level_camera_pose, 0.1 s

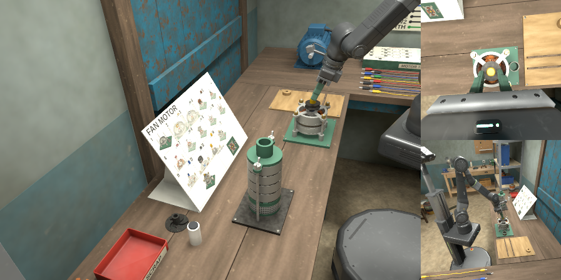R 332 556 1073, -31 94 14, 40 0 92, 30. Base. Camera 726, -5 56 83, 100 9 0
R583639518469594514540500592030 B500500500

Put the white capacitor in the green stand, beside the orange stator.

R581635516470594513540500592052
